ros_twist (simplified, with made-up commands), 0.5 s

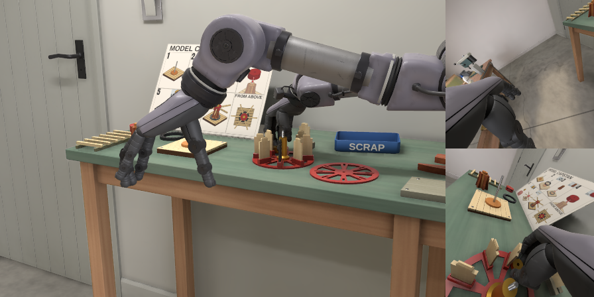R 543 -366 846, 8 3 -100, 66 -75 3, 19, tips 15 30 124, 22 63 125, 5 64 125, -12 59 122, -31 60 109. L 589 235 947, 0 0 -100, -100 0 0, 96, tips 15 12 123, 26 -105 124, 5 -106 125, -16 -106 122, -40 -102 103. Base. Camera 297 950 1190, 27 -93 -25, -96 -28 -3

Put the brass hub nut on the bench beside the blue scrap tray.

right_twist: {linear: {x: -0.001, y: 0.000, z: 0.103}, angular: {x: 0.00, y: 0.00, z: 0.00}}
right_gripper: {position: 0.004}
right_thumb: {thumb_x: 0.000, thumb_y: 0.003, thumb_z: -0.002}
right_index: {index_x: 0.000, index_y: -0.002, index_z: 0.000}
right_middle: {middle_x: 0.000, middle_y: 0.000, middle_z: 0.000}
right_ring: {ring_x: 0.001, ring_y: -0.002, ring_z: -0.001}
right_little: {little_x: 0.000, little_y: 0.000, little_z: 0.000}
left_twist: {linear: {x: 0.000, y: 0.000, z: 0.000}, angular: {x: 0.00, y: 0.00, z: 0.00}}
left_gripper: {position: 0.096}
left_thumb: {thumb_x: 0.000, thumb_y: 0.000, thumb_z: 0.000}
left_index: {index_x: 0.000, index_y: 0.000, index_z: 0.000}
left_middle: {middle_x: 0.000, middle_y: 0.000, middle_z: 0.000}
left_ring: {ring_x: 0.000, ring_y: 0.000, ring_z: 0.000}
left_little: {little_x: 0.000, little_y: 0.000, little_z: 0.000}
cmd_vel: {linear: {x: 0.000, y: 0.000}, angular: {z: 0.000}}
